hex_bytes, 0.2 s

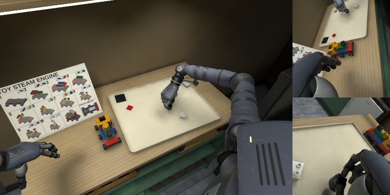R 149 770 702, -4 100 -5, -61 -6 -79, 7, tips 18 31 106, 18 63 108, 6 43 68, -10 40 61, -21 40 55. L -324 563 239, 0 100 0, -53 0 -85, 96, tips 15 12 123, 21 -106 124, 4 -106 125, -13 -107 122, -28 -104 102. Base. Camera 818, 1 71 71, 100 -2 0

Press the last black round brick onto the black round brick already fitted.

73DA7671B7F57DC8A2FFF80181480280B7ED8048008017E88008008008018017F4800800800800800800000800800800800800800800800800800800800800800800800800800
